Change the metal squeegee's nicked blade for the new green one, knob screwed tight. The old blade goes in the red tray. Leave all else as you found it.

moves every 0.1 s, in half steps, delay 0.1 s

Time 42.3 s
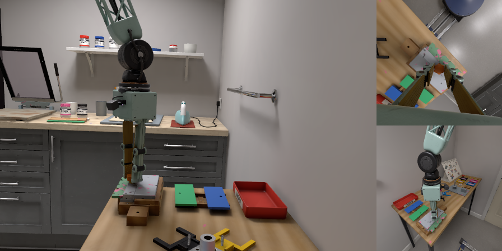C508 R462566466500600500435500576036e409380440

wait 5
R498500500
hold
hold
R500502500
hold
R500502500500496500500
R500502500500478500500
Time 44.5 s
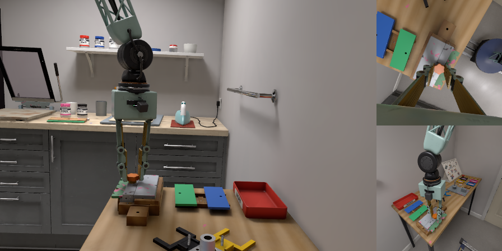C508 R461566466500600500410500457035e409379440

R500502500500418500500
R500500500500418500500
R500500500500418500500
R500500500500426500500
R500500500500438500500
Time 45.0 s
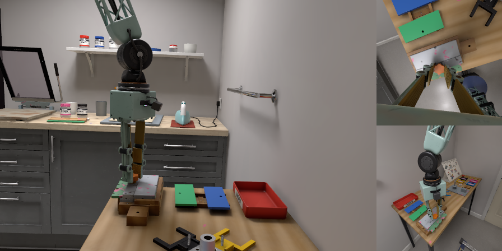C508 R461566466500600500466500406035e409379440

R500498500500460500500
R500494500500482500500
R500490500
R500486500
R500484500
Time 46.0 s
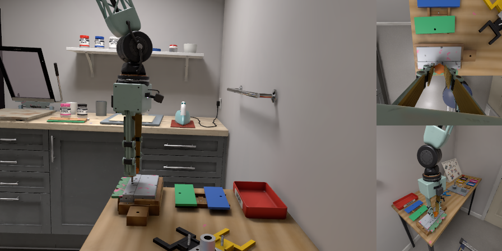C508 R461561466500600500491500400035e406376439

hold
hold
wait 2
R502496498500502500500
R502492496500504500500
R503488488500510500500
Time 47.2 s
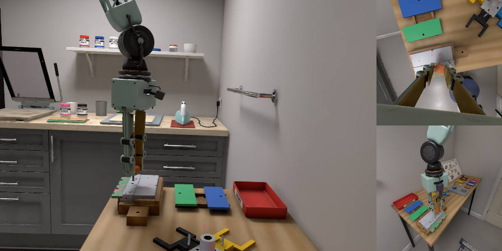C508 R463558459500600500467500405035e406374434

R512502461498536500500
R512502461498536500500
R511500463498536500500
R511500463498536500500
R512502461498534500500
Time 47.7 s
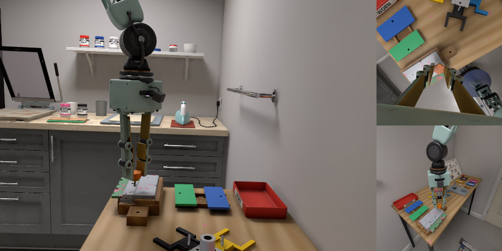C508 R467558449500600500437500423035e409373427

R510502461500534500500
R509500463500536500500
R511500463498536500500
R511504467498530500500
R509508473498524500500
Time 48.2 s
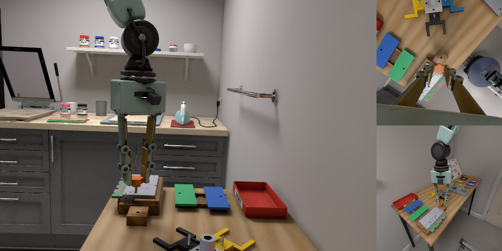C508 R470559438500600500415500448035e411373420

R506510482498516498500
R503510490498510498500
R500510496
hold
R500502500500500500500
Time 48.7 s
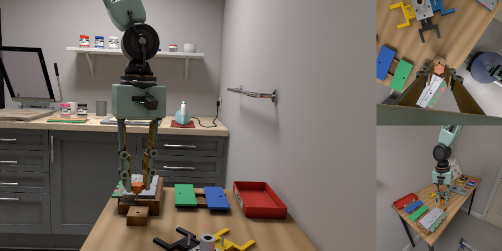C508 R471561435500600499409500458035e413375418

R500500500
hold
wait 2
R502504498
R502510496
R505516492
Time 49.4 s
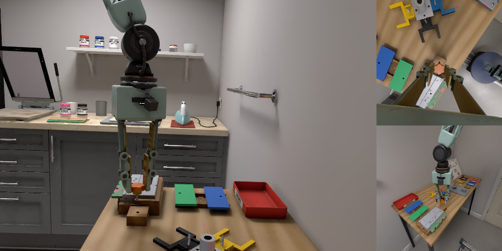C508 R471562434500600499409500458035e414375418

R505520492
R505524492
R502528496
R500528498
R500524500
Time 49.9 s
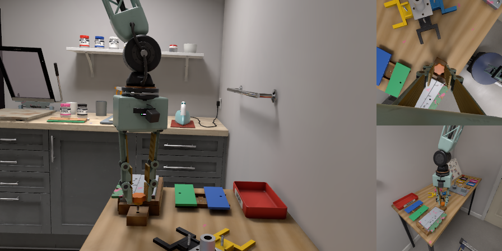C508 R472569433500600500409500458035e418380418

R500520500
R500520500
R500514500
R500508500
hold
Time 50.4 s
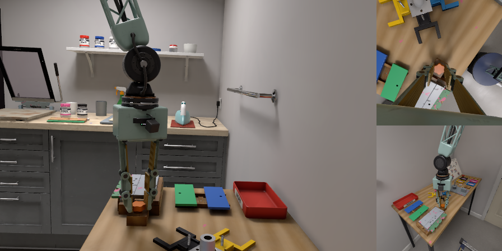C508 R472574433500600499409500458035e421384419

hold
hold
R500500500502500500518
hold
hold
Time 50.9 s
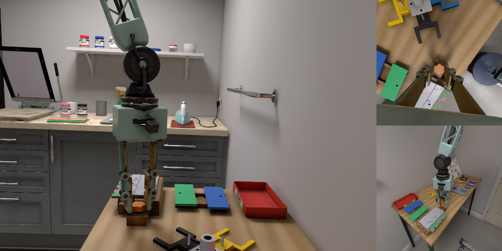C508 R472574433500600500409500458035e421384419

hold
hold
hold
hold
hold
R500490500
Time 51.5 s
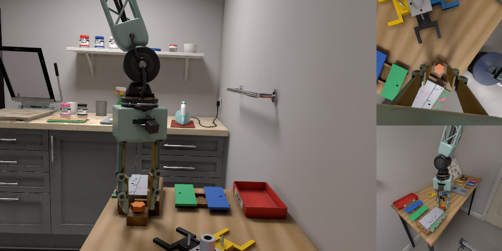C508 R472574433500600500409500458054e421384418

R500478500
R498462500500502500500
R498454504502506500506
R495454508504512498500
R491464511504518496514
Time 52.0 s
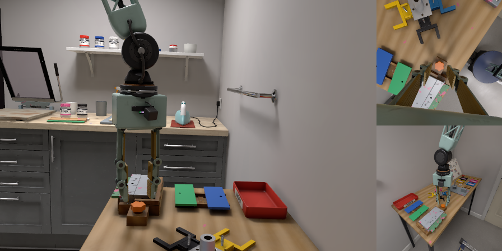C508 R472565434501600501408502461055e417378417

R488480517507526495500
R486494519507532495509
R486502519507534495500
R484504521507532495509
R484502521507532493500
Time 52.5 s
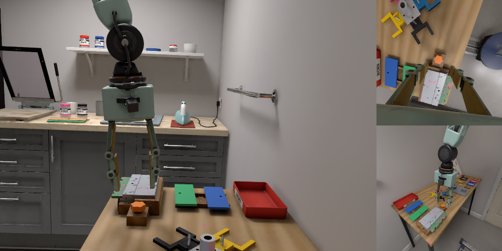C508 R468562438508600506401508488080e411372418

R484504521509534493508
R484504521509534493500
R486502519507534493508
R484502521507534493500
R484504521507534491508
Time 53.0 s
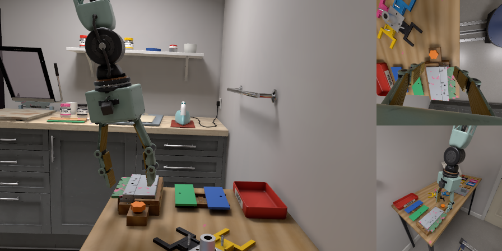C508 R464563444518598508404516521102e408370422

R486504521509532491500
R486502523509532491509
R484502523511532491500
R484502521513534491509
R484502521513532491500
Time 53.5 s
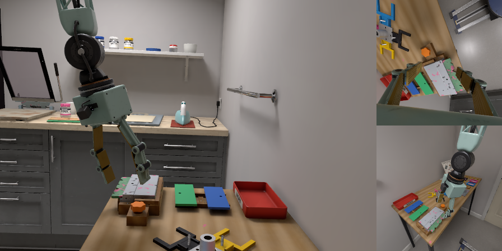C508 R459564449529595509417520553122e405370428

R486502521513532491508
R486504521513532493500
R484504521513532493508
R484504521511532491500
R484502521511532491508
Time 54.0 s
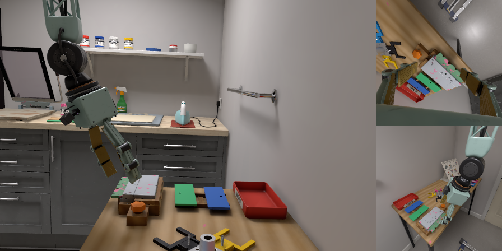C508 R455564455540591509440518578144e402371436

R486502521513532493500
R484504519515530493509
R484504519515530491500
R486504521513530491509
R484504521513530493500
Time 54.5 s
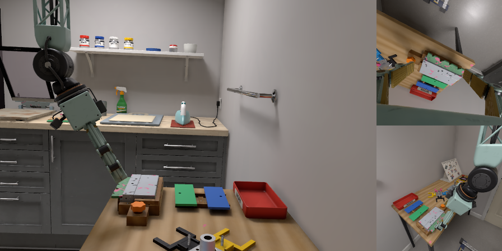C508 R451565461549587507468510594164e400374447

R484504519515530493505
R486506517513526493500
R491512515509520495500
R493516509504514496500
R495516506502508498500
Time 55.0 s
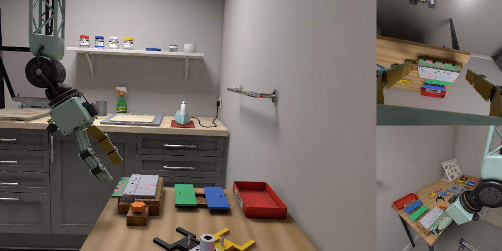C508 R448567465555583504493500600174e397378458

R498512504
R500508500
hold
hold
hold
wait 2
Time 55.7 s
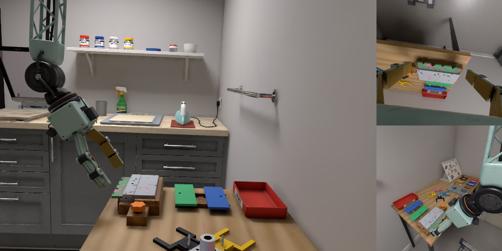C508 R447570466556583503495500600174e397382461

R504504500
R506508501
R512516501
R516520501
R518524502
R514522501
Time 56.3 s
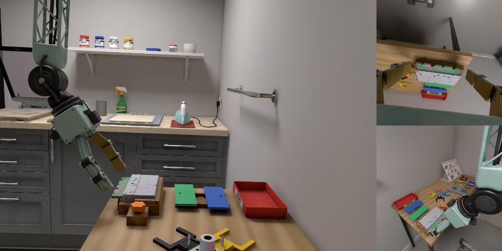C508 R450573466556583503495500600174e400385462

R510518501
R508510501
R504504500
hold
R498500500500500500476
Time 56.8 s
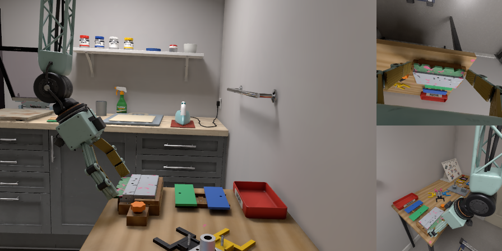C508 R452577466556583503495500600174e403389462

hold
hold
hold
hold
hold
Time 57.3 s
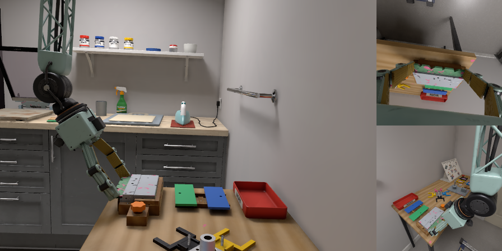C508 R452577466556583503495500600159e403389462

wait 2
R496500500
R490500499
R478500500
R470500499
R462498499
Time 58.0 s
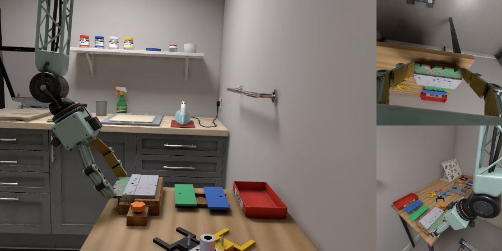C508 R449577466556583503495500600159e402389463

R458494496
R464480499
R476464500
R496454500502498502500
R518452500506496503500
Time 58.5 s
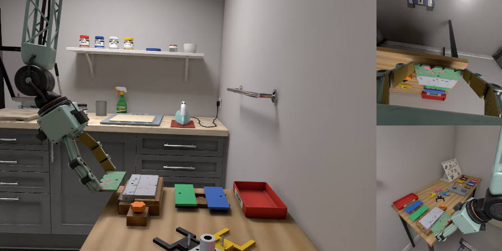C508 R440571466556583503494500600159e397385466

R544462500508496505500
R568474504509494507500
R586488506509494509500
R596496505509494509500
R600502505509494509500
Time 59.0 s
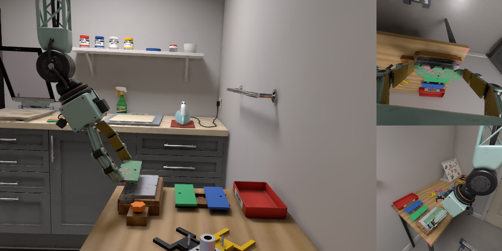C508 R456564466551586511491493599159e398375450

R602502505507496507500
R600500505505498509500
R600500505505498509500
R602500505503498506500
R602502505501500506500
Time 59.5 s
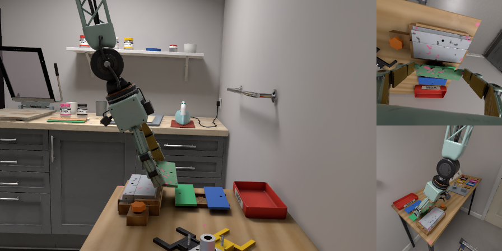C508 R484564468541590516489488599159e409378437

R600502507500502504500
R600502507500502502500
R600502505500500502500
R600502507498500502500
R600502509498502504500
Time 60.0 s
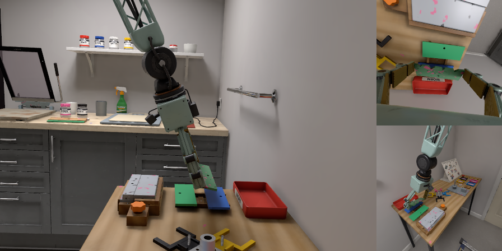C508 R512565469534593515490488599159e419388432

R600502507496504504500
R600502505494504501500
R596504507490504499500
R590510506490504497500
R580516505490504495500
